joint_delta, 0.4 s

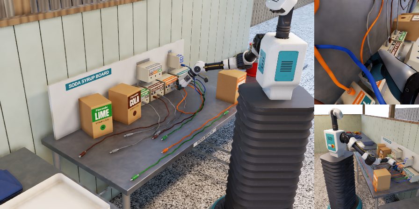R joints -3 54 72 64 -35 -92, 416 -657 57, 38 -65 -66, 62 71 -34, 3, tips 15 34 123, 18 59 126, 7 45 63, -10 43 56, -22 42 51. Torso joints 433. Base. Camera 630 1645 1053, -2 -90 -44, -100 2 1

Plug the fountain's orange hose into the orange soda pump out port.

R474508524491513527498t501524490i503474488m500500500r500500500l501500500 B500500500
